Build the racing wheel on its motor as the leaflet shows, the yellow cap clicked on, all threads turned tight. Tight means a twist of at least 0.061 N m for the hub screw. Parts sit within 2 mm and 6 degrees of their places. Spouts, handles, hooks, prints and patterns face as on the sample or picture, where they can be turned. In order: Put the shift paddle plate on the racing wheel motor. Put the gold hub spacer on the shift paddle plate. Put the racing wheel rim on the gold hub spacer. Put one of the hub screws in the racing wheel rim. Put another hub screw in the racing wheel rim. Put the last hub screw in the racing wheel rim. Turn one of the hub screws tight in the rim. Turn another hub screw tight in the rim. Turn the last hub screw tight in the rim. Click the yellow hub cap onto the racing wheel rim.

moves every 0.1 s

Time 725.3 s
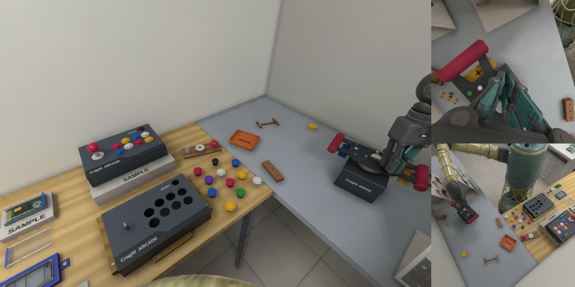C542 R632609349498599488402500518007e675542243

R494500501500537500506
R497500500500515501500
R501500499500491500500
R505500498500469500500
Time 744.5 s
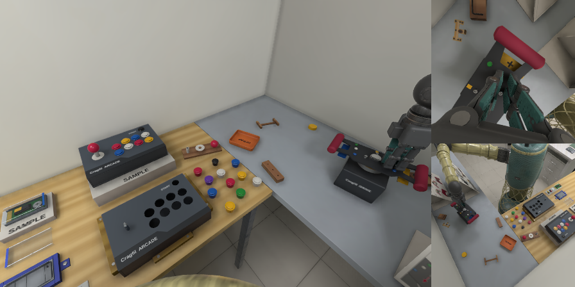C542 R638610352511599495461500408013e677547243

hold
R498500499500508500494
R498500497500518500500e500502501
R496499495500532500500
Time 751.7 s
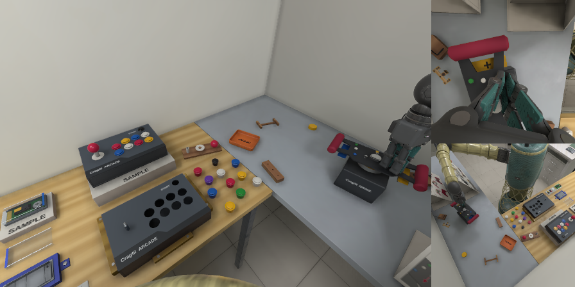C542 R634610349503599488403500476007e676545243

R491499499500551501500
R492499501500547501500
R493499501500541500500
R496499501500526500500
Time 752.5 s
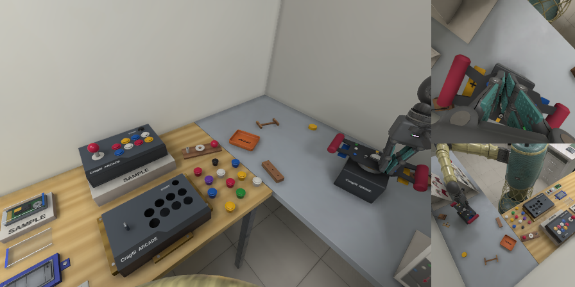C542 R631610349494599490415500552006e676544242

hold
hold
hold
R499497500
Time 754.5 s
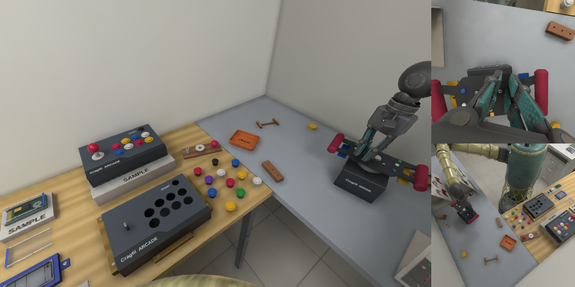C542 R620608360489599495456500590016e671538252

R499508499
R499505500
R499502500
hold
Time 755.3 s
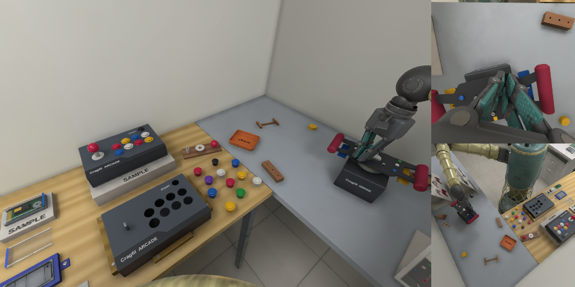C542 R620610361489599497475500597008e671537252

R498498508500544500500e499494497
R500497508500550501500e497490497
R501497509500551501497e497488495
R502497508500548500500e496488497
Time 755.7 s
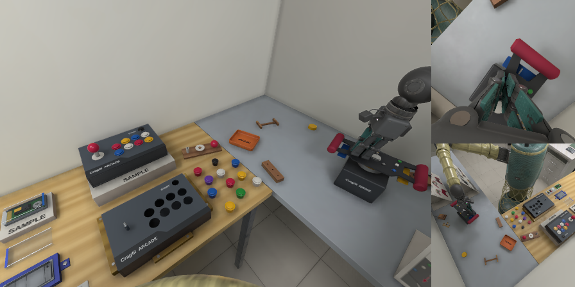C542 R620610364489599505547501588007e670534251

R503497507500543499500
R502497505500530499505
R500497502501505500500
R497497498500481500500
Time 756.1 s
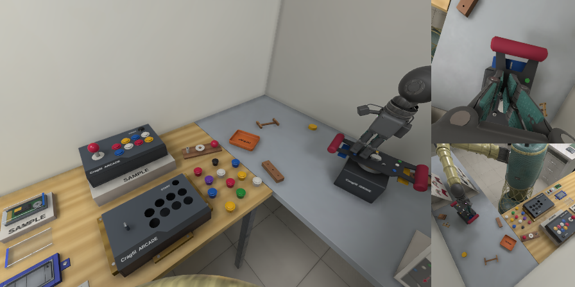C542 R621609365491599509569500572012e669531250

R496500495500464499500
R496501494500454499500
R498501492500451500500e505515503
R499499492500450500500e505515503
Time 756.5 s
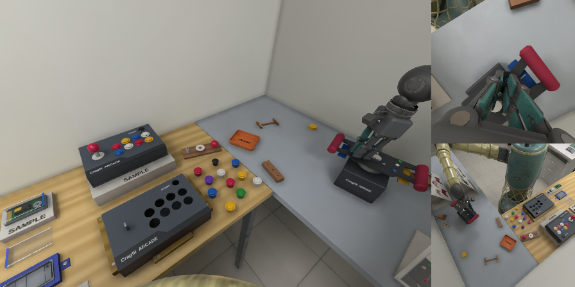C542 R620610362488599501507500600012e671535251

R500500492500453500500
R500500493500458500494
hold
R499500500500502500500
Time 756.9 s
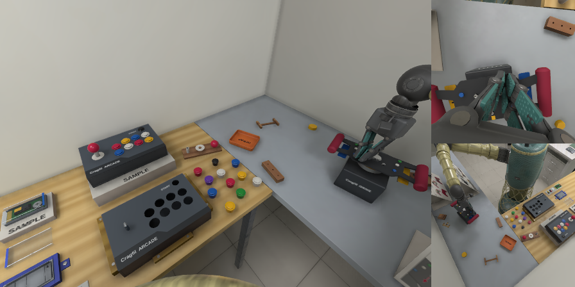C542 R620610360489599496463500593007e671538252

R498500504500525500500
R498500507500541500500
R499500508500549500497e498492497
R501500509500551500500e498492497
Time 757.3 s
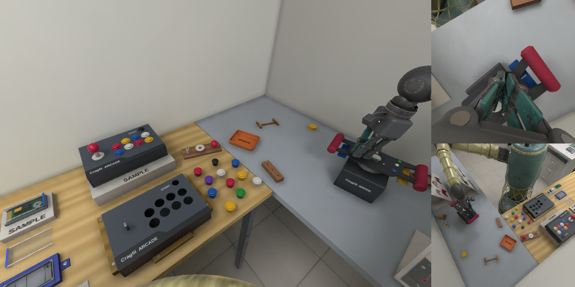C542 R620610363488599503524500597007e671535251

R502499508500549500500
R503499507500546500500
R503499505500536501506
R501499502500513500500
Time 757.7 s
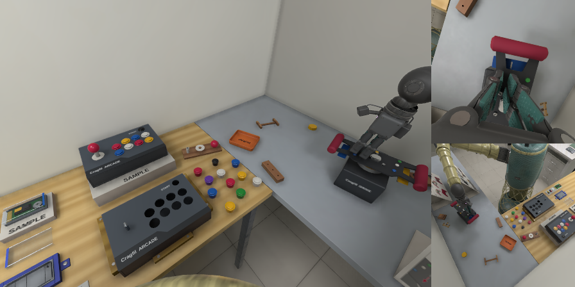C542 R621610365492599509574500567013e669530250

R499500499500488500500
R497500496500468500500
R496500494500456500500e505514502
R496500493500451500500e505515503
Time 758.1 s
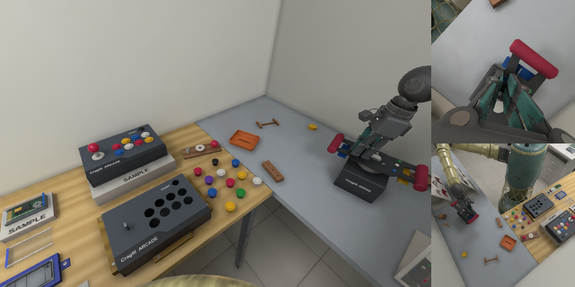C542 R620610364488599504532500595013e670533251

R498500492500450500500e504513503
R499500492500452500500e503510503
R500500493500456499500e502508503
R500500495500470499494
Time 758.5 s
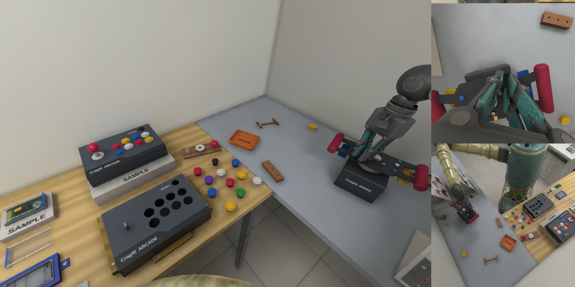C542 R620610360489599496464500593012e671538252

R499500499500495500500
R499499503500519500500
R498499506500537500500
R499499508500547500500
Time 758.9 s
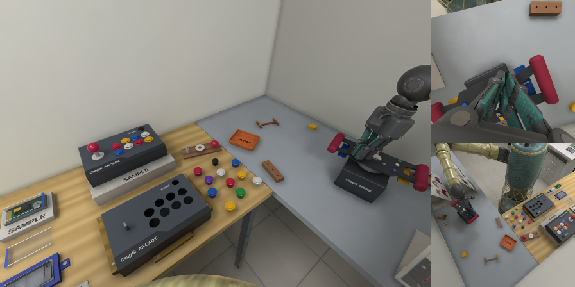C542 R619610362488599500499500600007e671536251

R501499509500550500497e498491497
R502499508500551500500
R503499507501547500500
R504499506501541500506
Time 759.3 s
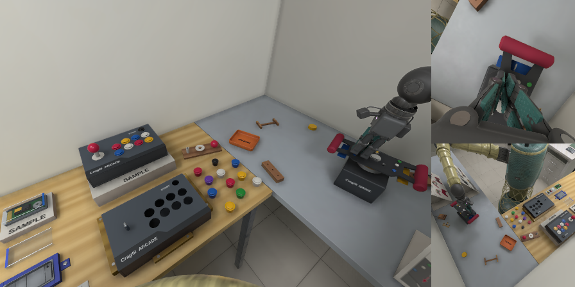C542 R621610365491599508566500575007e669532250

R502499503500520500500
R499499500500495500500
R497500497500474500500
R496500494500459500500e505514502
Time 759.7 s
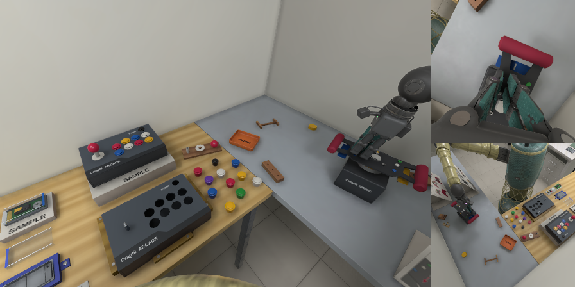C542 R620610365490599506553500584012e669531250

R496500493500452500500e505515503
R498500492500450499500e504513503
R499500492500451499500
R500500492500455500500
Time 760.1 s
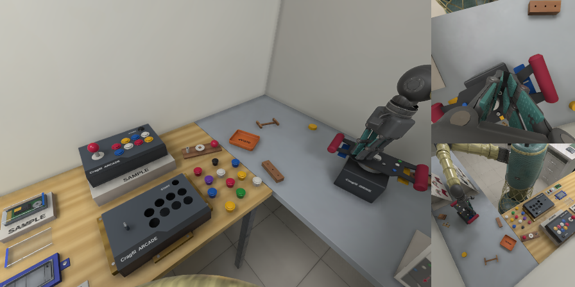C542 R620610361488599498482500598012e671537251

R500500494500464500494
R500500498500487500500
R498499502499512500500
R498499505499533500500
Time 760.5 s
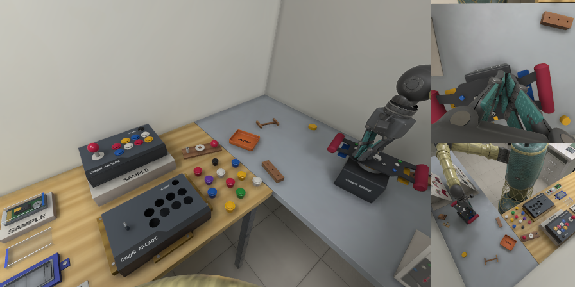C542 R620610361488599497476500597007e671538252

R498499508500545500500e499493496
R500499508500550500497e499493496
R501499509500551500500e497489497
R502499508500548500500e496488497
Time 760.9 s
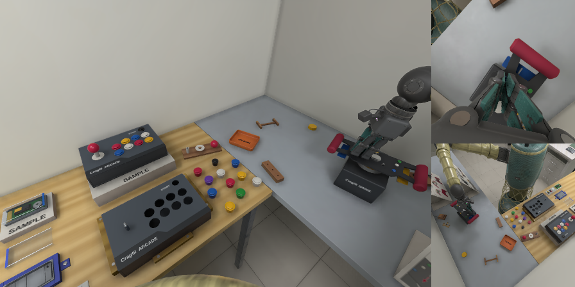C542 R620610364489599505549501587006e670534251

R503499507501544500500
R502499504500527500506
R500499501500502500500
R498499498500480500500
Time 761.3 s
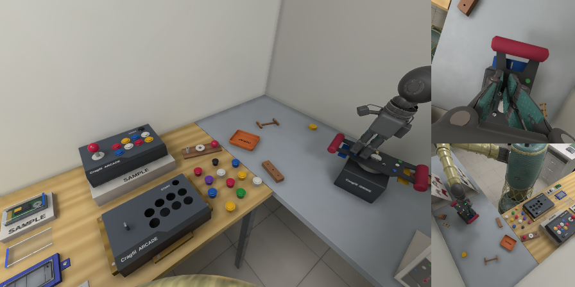C542 R621610365491599508568501573012e669531250

R496500495500463500500
R496500493501453499500
R497500492501451499500e505514502
R498499492500451500500e504514504
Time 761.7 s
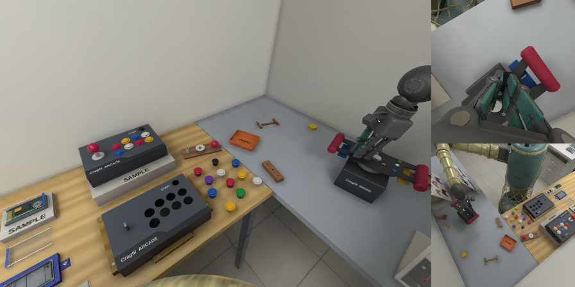C542 R619610362488599501505500600012e671535251

R500500493499454500500e503510504
R501501494500459500494
R500500497500479500500
R499500501500505500500
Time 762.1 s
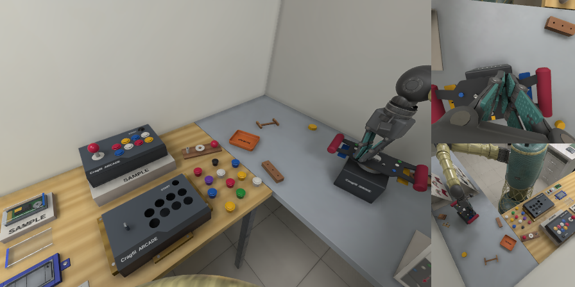C542 R620610360489599495463500593007e672539252

R498499505500527500500
R498499507500543500500
R499499508500549500497e497491497
R501499508500551500500e497491496
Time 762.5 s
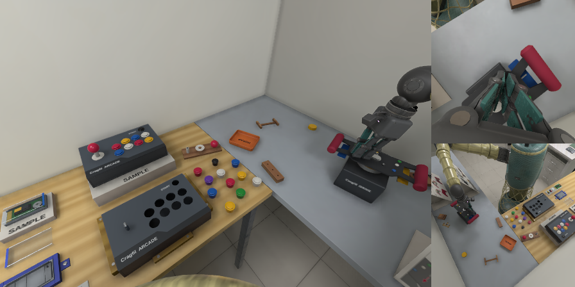C542 R620610363488599503525500597006e671535251

R502499508500550500500e496489497
R503499507500545500500
R503499505500536500500
R501499503501520500500
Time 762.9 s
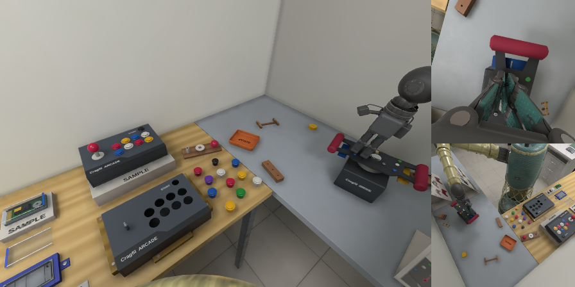C542 R621610365492599509576500564006e669530250

R500499502
R499499501500500500500
hold
R499499501500497500506
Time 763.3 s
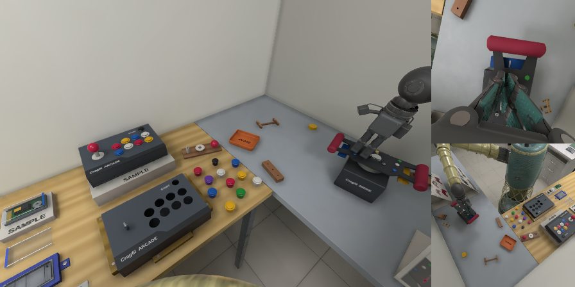C542 R621610365492599509577500563006e669530250

R498499500500490500500
R497499498500480500500
R496500495500466500500
R496500493500456500500
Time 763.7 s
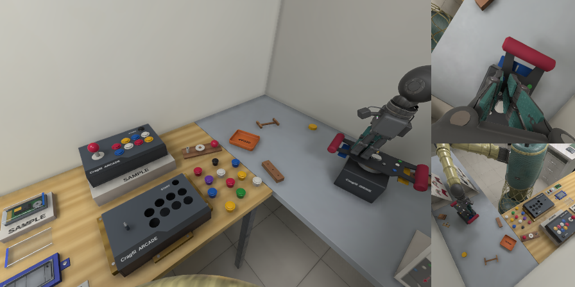C542 R620609364489599505547500588012e669532250

R497500493500451500500e506515502
R498500492501450500500
R500501492500452500500
R500500493500457499500
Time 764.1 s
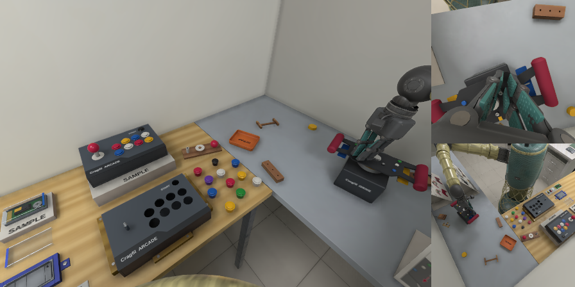C542 R620610361488599497476500597012e671537251

R500499496500473499494
R499499499500497500500
R499499503500520500500
R499499506500539500500e499496498
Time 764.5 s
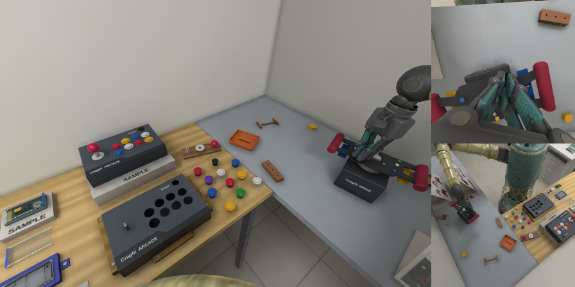C542 R619610361488599498482500598007e671537252

R499499508500549500500
R501499508500551500497
R502499508500550500500
R503499507500546500500
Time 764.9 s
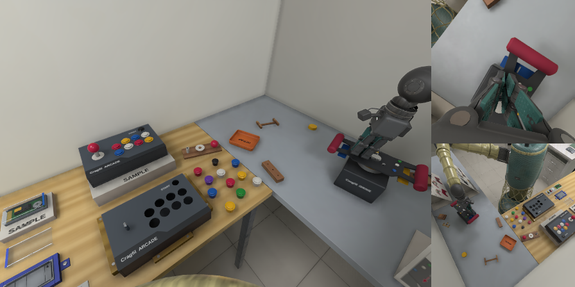C542 R620610364490599506555500584007e670533250

R504499506500540500506e497491498
R502499503500518500500
R499499499500493500500
R496500496500472500500
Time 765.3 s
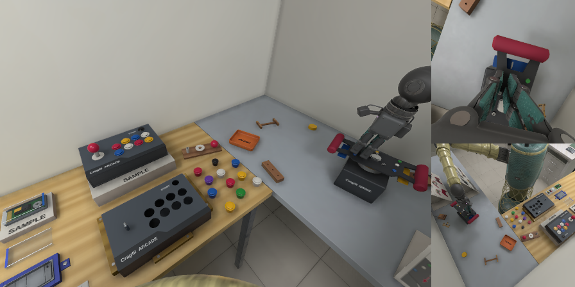C542 R621610365491599508565500576013e669531250

R495500494500458500500
R496500493500452499500
R498500492500450499500
R499500491500450500500e504513503
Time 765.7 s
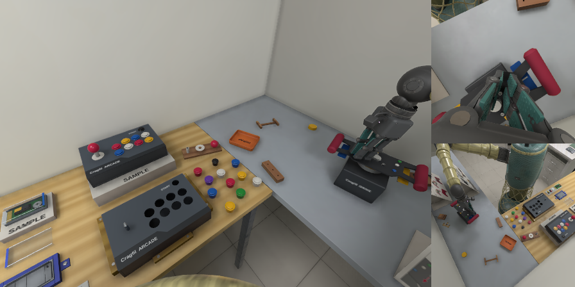C542 R619610362488599500498500600013e671535251

R500500493500455500500e504513503
R501500495500466500494
R500500499500490500500
R498500502500514500500
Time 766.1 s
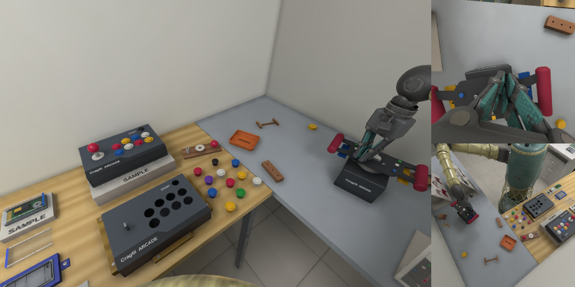C542 R620610360489599496466500594007e672539252

R498500505500534500500
R498500507500546500500
R500499508500550500497
R501499508500551501500e497491497
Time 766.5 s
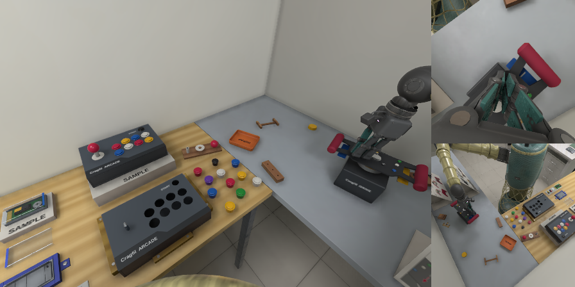C542 R620610363489599504533500594007e670534251

R503499508500548501500e497492498
R503499506500543500506e496489499
R502499504500525500500
R499499501500500500500
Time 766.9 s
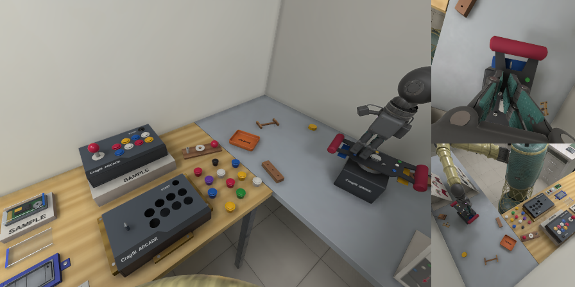C542 R621610365492599509573500568013e669531250

R498500497500478500500
R496500494500462500500
R496500493500453500500
R497500493500450499500
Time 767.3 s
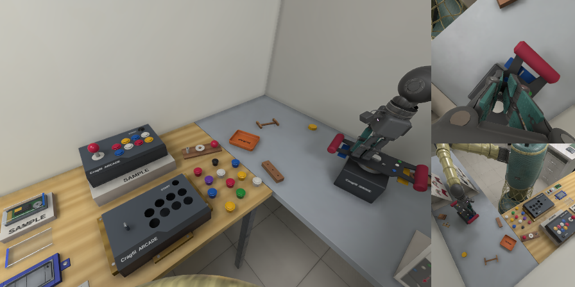C542 R620610363488599503522500598013e670534250

R499500492500450499500e504513503
R500500493500454500500
R501501494500461500494
R500500497500482500500
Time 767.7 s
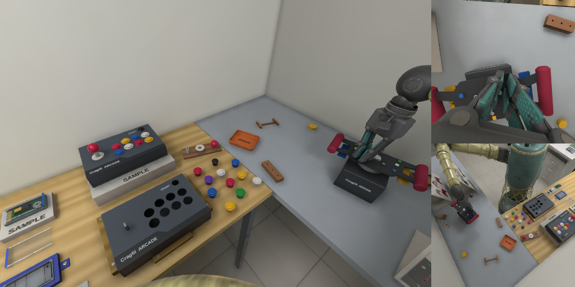C542 R620610360489599496461500592008e671538252

R498499501500507500500
R498499504500529500497
R498499507500544500500
R499499508500550500500e498492497
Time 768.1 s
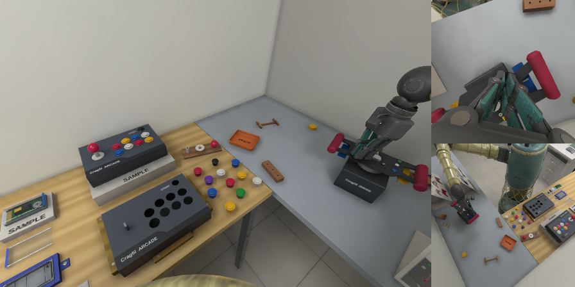C542 R620610362488599501509500600007e671536251

R501499508500551501500
R502498508500549501500
R503498507500545500500
R502498505500531500506
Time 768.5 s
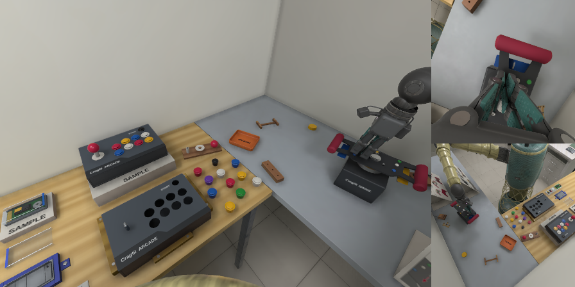C542 R621610365491599508571500571007e669531250

R500498502500507500500
R498499498500484499500
R496501495500466499500e505512501
R496500493500455500500e505514502
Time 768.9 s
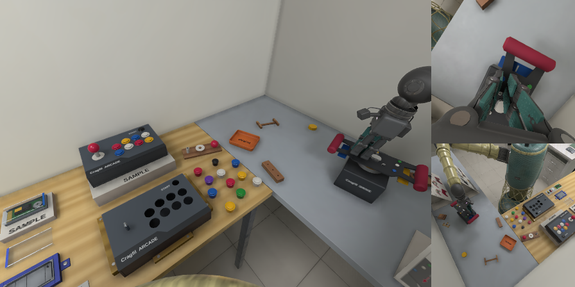C542 R620610364489599506546500589013e670533250

R497500493500451500500e504514504
R498500492500450500500
R500500492500452500500
R501500493500456500494
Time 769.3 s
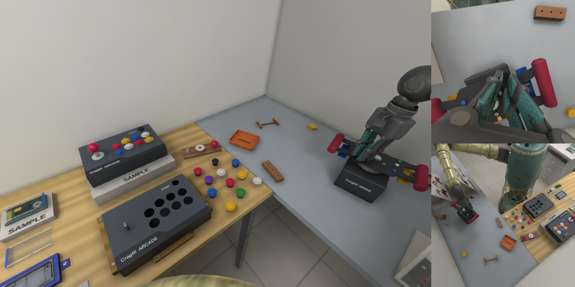C542 R620610360488599497474500597013e671538251

R500500497500475500500
R499500500500500500500
R498499504500523500500
R498499506500540500497e499495498
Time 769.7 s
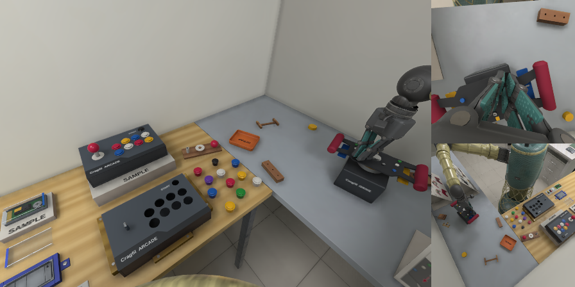C542 R620610361488599498484500599007e671537252

R499499508500549500500e498493497
R501499508500551500500e496488497
R502499508500550500500e496488498
R503499507500546500500
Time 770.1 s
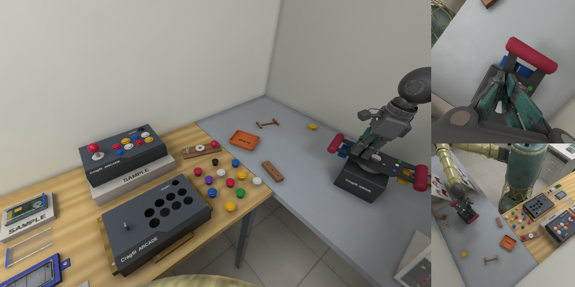C542 R620610364490599507556500583007e670534250

R503499506500538500506
R501499503500515500500
R498499499500490500500
R497500495500470500500
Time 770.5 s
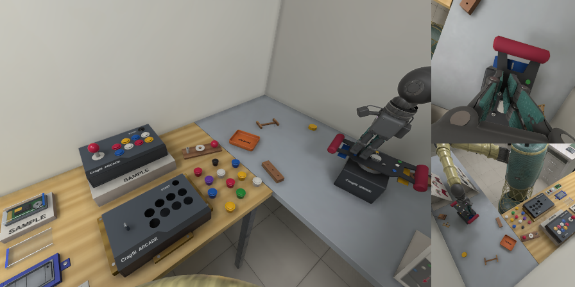C542 R621610365491599508564500577013e669531250

R496500493500457500500
R496500493500452500500e504513503
R498500493500450499500e504514504
R500501492500451499500e503512504
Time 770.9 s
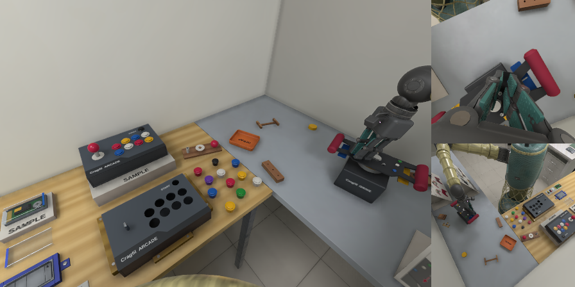C542 R620610362488599500496500600013e671536251

R501500493500455500500e502509504
R500499494499465500500e501506504
R500499497500482500500
R499500500500495500500
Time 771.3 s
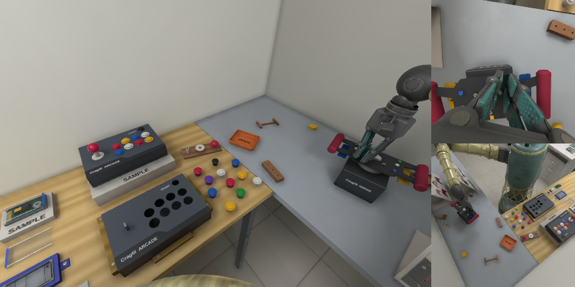C542 R620610360489599495456500590013e672539252

hold
hold
R499500501500508500494
R499500502500519500500
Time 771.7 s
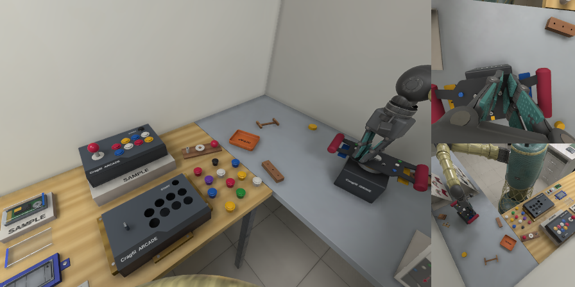C542 R620610360489599496464500593008e672539252

R498499505500533500500
R498499507500544500497
R500499508500549500500e498491496
R501499508500550500500e497490497
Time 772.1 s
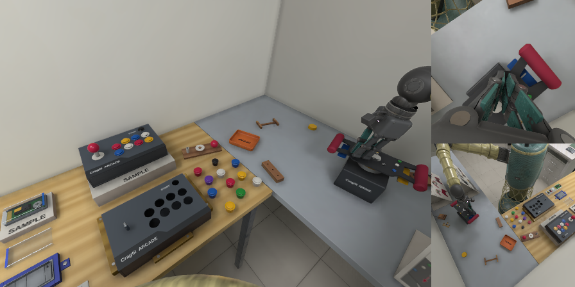C542 R620610363488599503530500596007e671535251

R503499508500548500500e496489498
R503499507500544500500
R503499504500530500506
R500499501500506500500
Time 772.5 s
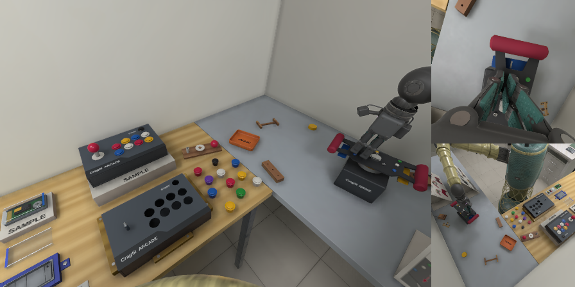C542 R621610365492599509574500567013e669531250

R497499498500482500500
R496500495500464500500
R496500494500454500500
R498500493500451500500e505514503
